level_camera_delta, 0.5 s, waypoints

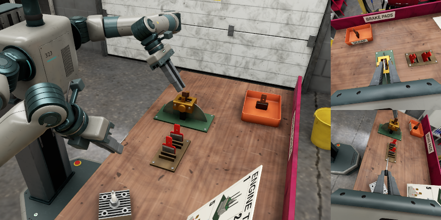R -133 511 570, 37 82 44, 90 -21 -38, 11. L 60 542 960, 54 81 -23, -39 0 -92, 18. Base. Camera 695, 0 56 83, 100 0 0

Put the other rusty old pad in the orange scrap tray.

R500500500500500500489 L513518495 B500500500
